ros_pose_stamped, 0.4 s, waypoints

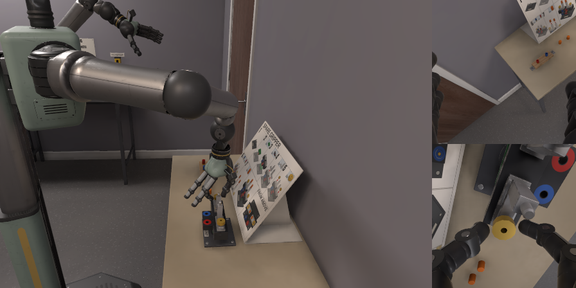R 475 -324 107, -3 0 -100, -100 -5 3, 30, tips 0 -24 145, 23 99 132, 0 23 146, -23 103 129. L 449 308 527, 61 -56 -57, -79 -48 -38, 126, tips 0 76 145, 23 -74 147, 0 -74 147, -23 -74 147. Camera 77 -1025 657, 44 80 -41, 88 -47 3
right_pose: {position: {x: 0.4755, y: -0.3236, z: 0.1071}, orientation: {x: 0.724, y: -0.689, z: -0.014, w: 0.010}}
right_gripper: {position: 0.0296}
right_thumb: {thumb_x: 0.0000, thumb_y: -0.0245, thumb_z: 0.1446}
right_index: {index_x: 0.0230, index_y: 0.0990, index_z: 0.1325}
right_middle: {middle_x: 0.0000, middle_y: 0.0228, middle_z: 0.1463}
right_ring: {ring_x: -0.0230, ring_y: 0.1027, ring_z: 0.1291}
left_pose: {position: {x: 0.4488, y: 0.3081, z: 0.5275}, orientation: {x: 0.727, y: -0.505, z: 0.462, w: 0.061}}
left_gripper: {position: 0.1261}
left_thumb: {thumb_x: 0.0000, thumb_y: 0.0758, thumb_z: 0.1449}
left_index: {index_x: 0.0230, index_y: -0.0741, index_z: 0.1465}
left_middle: {middle_x: 0.0000, middle_y: -0.0741, middle_z: 0.1465}
left_ring: {ring_x: -0.0230, ring_y: -0.0741, ring_z: 0.1465}

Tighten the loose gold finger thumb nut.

right_pose: {position: {x: 0.4750, y: -0.3236, z: 0.1064}, orientation: {x: 0.816, y: -0.578, z: -0.013, w: 0.012}}
right_gripper: {position: 0.0222}
right_thumb: {thumb_x: 0.0000, thumb_y: -0.0205, thumb_z: 0.1446}
right_index: {index_x: 0.0230, index_y: 0.1024, index_z: 0.1289}
right_middle: {middle_x: 0.0000, middle_y: 0.0190, middle_z: 0.1463}
right_ring: {ring_x: -0.0230, ring_y: 0.1016, ring_z: 0.1300}
left_pose: {position: {x: 0.4490, y: 0.3082, z: 0.5274}, orientation: {x: 0.727, y: -0.504, z: 0.463, w: 0.061}}
